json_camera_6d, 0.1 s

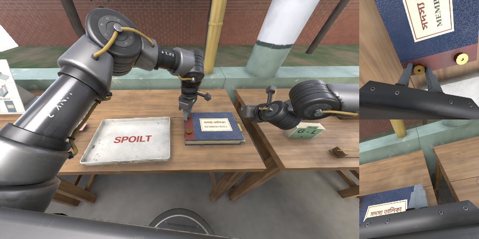R 312 -52 579, -2 -19 98, 100 -2 2, 0. L 42 -21 630, 0 70 72, -47 64 -62, 35. Base. Head 6 46. Camera 502, 0 -70 -72
{"right": {"position": [0.312, -0.052, 0.579], "rotation": [-0.020, -0.982, -0.190, 1.000, -0.024, 0.016], "gripper": 0.000}, "left": {"position": [0.042, -0.021, 0.630], "rotation": [0.884, 0.336, -0.325, -0.467, 0.635, -0.615], "gripper": 0.035}, "base": [0.000, 0.000, 0.000], "head": [0.100, 0.799]}

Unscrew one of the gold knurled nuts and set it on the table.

{"right": {"position": [0.312, -0.052, 0.579], "rotation": [-0.020, -0.981, -0.191, 1.000, -0.024, 0.016], "gripper": 0.000}, "left": {"position": [0.042, -0.021, 0.631], "rotation": [0.547, 0.601, -0.583, -0.837, 0.393, -0.380], "gripper": 0.000}, "base": [0.000, 0.000, 0.000], "head": [0.100, 0.799]}
